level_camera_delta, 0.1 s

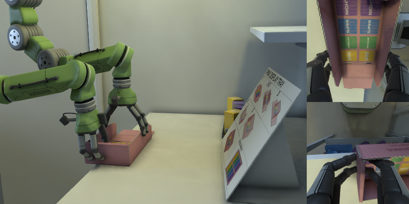R -178 379 1001, 14 99 9, 21 -12 97, 5, tips 18 -8 142, 18 13 142, -18 12 143, -18 -8 142. L -108 345 1155, 0 100 0, -97 0 25, 126, tips 18 76 146, 18 -74 146, -18 -73 146, -18 76 145. Base. Camera 405, -1 21 98, 100 2 0

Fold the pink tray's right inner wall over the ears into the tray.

R500501500500500500501t500498500i500501500m500501500r500499500 L500502501501499500494t500496501i500521504m500520504r500476504 B500500500
